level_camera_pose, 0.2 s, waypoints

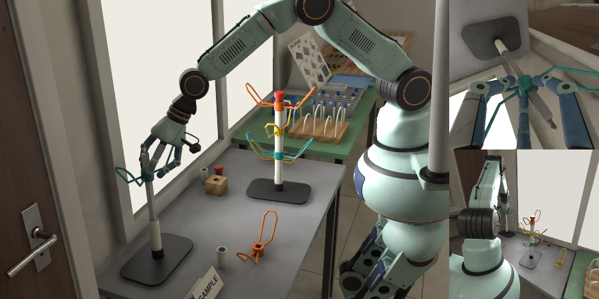R -212 543 1044, -48 85 -20, -78 -52 -34, 35, tips 0 -25 147, 22 12 146, -23 12 147. Base. Camera 830, -2 43 90, 100 4 0
R447636511452585480422448466035t500500500i500500500m500500500 B500500500

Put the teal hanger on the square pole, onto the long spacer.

R447647511451585479422447466020i488499496m513500496
